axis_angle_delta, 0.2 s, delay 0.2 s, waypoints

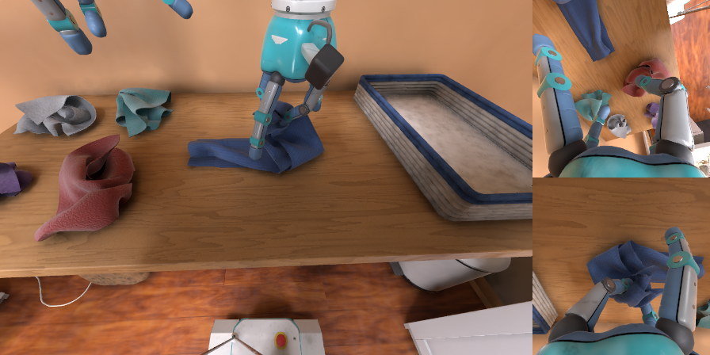R 398 -35 76, 1 0 -100, 64 77 0, 0, tips 0 14 114, 76 0 122, 0 27 121, -76 0 122. L 385 174 191, 0 -1 -100, -94 -35 0, 55, tips 0 34 123, 95 0 110, 0 -34 123, -94 0 110. Base. Head 0 48. Camera 155 0 233, 67 0 -74, 0 -100 0

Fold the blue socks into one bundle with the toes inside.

right position: -0.1 0.7 -0.3; rotation: 0.02 0.01 -1.00 14.6; thumb: 0.0 1.8 -2.0; index: 0.0 0.0 0.0; middle: 0.0 -3.9 -2.7; ring: 0.1 0.0 0.0
left position: 0.0 0.0 0.0; gripper: 5.4; thumb: 0.0 0.1 0.0; index: 0.1 0.0 -0.1; middle: 0.0 0.0 0.0; ring: -0.2 0.0 -0.2
base: 0.1 0.0 0.0
head: 0.1 0.0
